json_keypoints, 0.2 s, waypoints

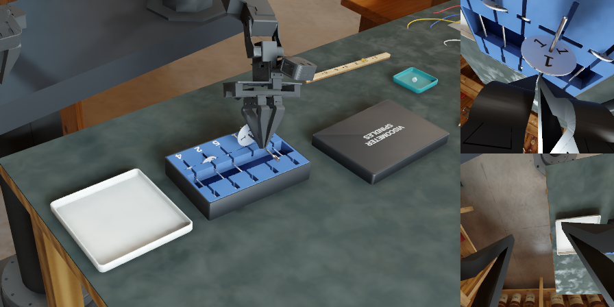R 406 -251 234, -2 -5 -100, 3 100 -5, 66. L 645 123 75, 44 -36 -82, 18 93 -31, 2. Camera 1256 -595 744, -56 58 -60, 70 71 3
{"right": {"points": [408.4, -244.3, 354.2, 404.1, -293.5, 236.6, 407.0, -207.7, 232.1]}, "left": {"points": [593.2, 166.5, 174.3, 647.5, 133.5, 72.0, 643.5, 112.9, 78.9]}}

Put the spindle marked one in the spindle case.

{"right": {"points": [408.4, -244.5, 354.1, 404.2, -293.5, 236.5, 407.1, -207.7, 232.1]}, "left": {"points": [593.0, 167.7, 173.5, 646.4, 134.1, 70.9, 642.8, 115.0, 77.3]}}
